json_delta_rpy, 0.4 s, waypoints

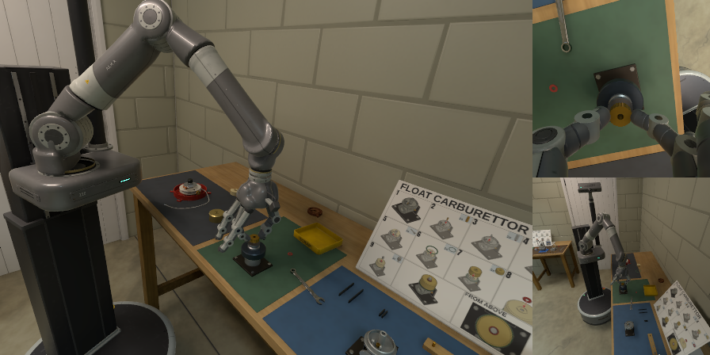R 566 208 964, -2 0 -100, -58 -81 1, 24, tips 0 -26 175, 30 103 173, 0 22 178, -30 95 177. Base. Camera 905 -392 1418, -43 82 -37, 87 49 8

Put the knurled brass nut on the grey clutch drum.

{"arm": {"position": {"x": 0.1, "y": 1.4, "z": -1.2}, "rotation": {"roll": 0.2, "pitch": 0.0, "yaw": -51.0}, "grip": 0.06, "thumb": {"thumb_x": 0.0, "thumb_y": 8.7, "thumb_z": -2.8}, "index": {"index_x": 0.0, "index_y": 5.2, "index_z": -3.6}, "middle": {"middle_x": 0.0, "middle_y": -13.6, "middle_z": -4.2}, "ring": {"ring_x": 0.0, "ring_y": -0.3, "ring_z": 0.1}}}
